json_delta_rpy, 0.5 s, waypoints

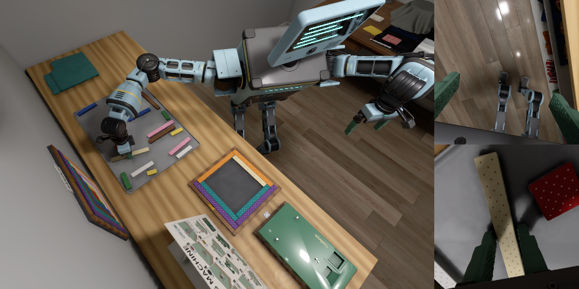R 261 -733 20, 1 0 -100, -98 -19 -1, 28. L 478 182 295, 0 0 -100, 0 -100 0, 110. Base. Camera 853 -454 948, -52 12 -85, 19 98 3

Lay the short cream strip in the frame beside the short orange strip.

{"right": {"position": {"x": 0.0, "y": 0.0, "z": 1.0}, "grip": 0.13}}
